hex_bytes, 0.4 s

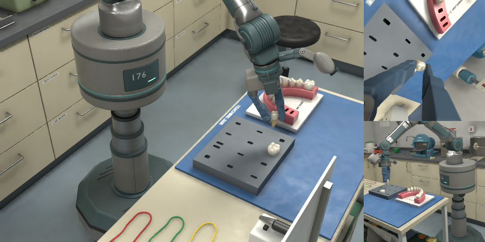R 257 751 997, 30 95 -3, 95 -30 -9, 20. Base. Camera 1767, 0 61 79, 100 0 0

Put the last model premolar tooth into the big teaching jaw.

AE38CE823815903494DAC800800800
